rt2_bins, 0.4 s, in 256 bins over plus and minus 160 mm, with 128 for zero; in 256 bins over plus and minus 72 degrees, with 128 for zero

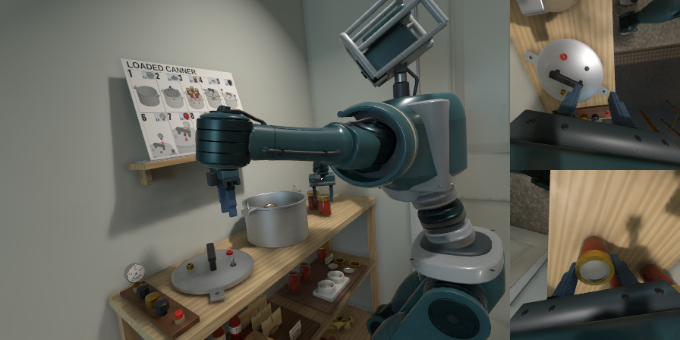R 422 -259 76, 6 -13 -99, 86 50 -1, 58. L 395 329 202, -2 1 -100, -94 35 2, 50. Base. Camera -151 789 397, 68 -73 -13, -74 -67 -12

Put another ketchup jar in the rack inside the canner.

0 127 132 142 128 128 128 144 128 128 128 128 128 128 139 128 128 128
